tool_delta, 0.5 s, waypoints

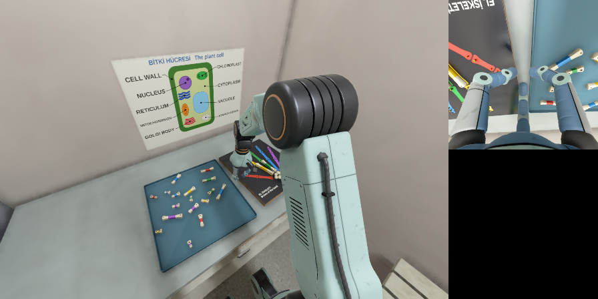R 71 569 497, -2 100 -1, -100 -2 2, 24, tips 0 -20 147, 18 10 147, -17 10 146. Base. Camera 646, 0 64 77, 100 0 0

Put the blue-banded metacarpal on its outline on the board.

R564590526502499541501t500500500i500500500m500500501 B500500500
